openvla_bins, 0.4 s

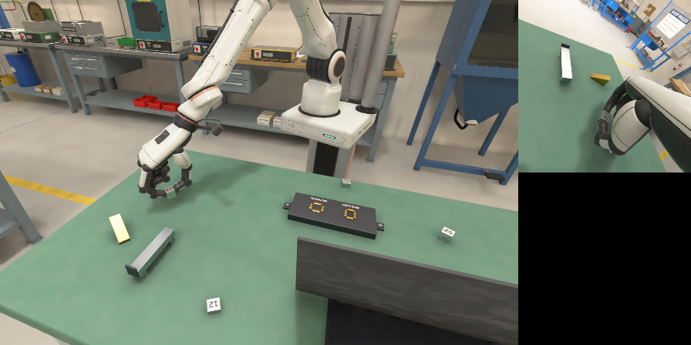R -251 60 746, -2 84 55, -84 28 -46, 7, tips 24 45 154, 25 85 157, 9 62 96, -14 57 86, -30 57 78. Base. Camera 494, 1 -84 -55

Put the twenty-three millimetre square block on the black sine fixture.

171 115 114 127 147 141 0 128 128 128 128 127 127 128 128 125 127 128 125 127 129 126 128 128 128
